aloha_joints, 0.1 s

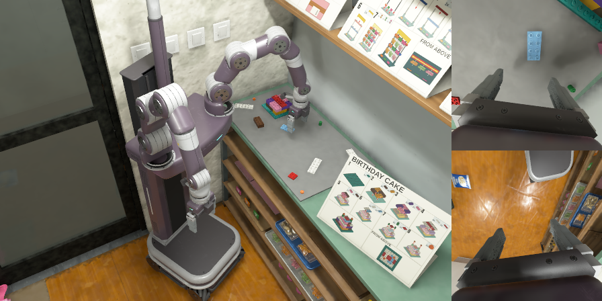R joints 14 9 30 122 0 19 -14, 326 -253 965, 0 0 -100, 0 100 0, 94. L joints 49 30 30 98 -2 21 -55, 300 469 900, -1 1 -100, 13 99 1, 94. Torso joints 752. Base. Camera 977 -924 2231, -44 56 -70, 79 61 -2
[0.855, 0.521, 0.524, 1.716, -0.030, 0.375, -0.962, 1.00, 0.241, 0.154, 0.529, 2.123, -0.003, 0.336, -0.239, 1.00, 0.752, 0.000, 0.000, 0.000]

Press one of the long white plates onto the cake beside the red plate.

[0.706, 0.558, 0.513, 1.674, -0.011, 0.391, -0.762, 1.00, 0.242, 0.155, 0.529, 2.122, 0.001, 0.336, -0.243, 1.00, 0.752, 0.000, 0.000, 0.000]
